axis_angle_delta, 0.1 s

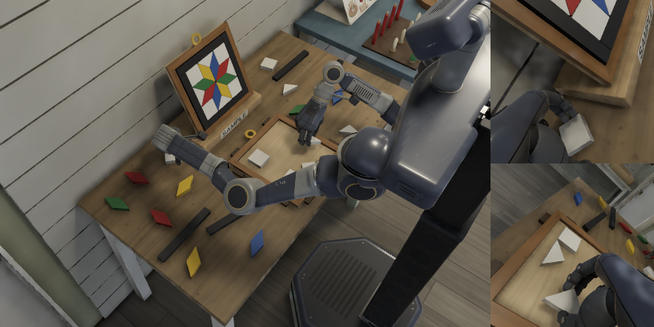R 369 -81 57, 0 0 -100, 0 100 0, 27, tips 15 24 124, 24 64 126, 6 67 125, -10 42 57, -22 41 53. L 684 235 49, 0 0 -100, -75 66 0, 64, tips 15 -7 125, 24 -86 125, 6 -86 125, -10 -41 66, -21 -39 59. Base. Camera -77 822 1243, 37 -46 -80, -78 -62 0

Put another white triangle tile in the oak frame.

right position: 0.0 0.0 0.0; gripper: 1.2; thumb: 0.1 0.8 -0.2; index: -0.1 -0.4 -0.1; middle: 0.0 -0.3 -0.1; ring: 0.0 0.0 0.0; little: 0.1 0.0 0.0
left position: -0.1 0.0 0.0; rotation: 0.05 -0.95 0.32 0.1; gripper: 6.3; thumb: 0.0 0.0 0.0; index: 0.0 0.0 0.0; middle: 0.0 0.0 0.0; ring: 0.0 0.0 0.0; little: 0.1 0.0 0.0
base: 2.5 0.0 0.0
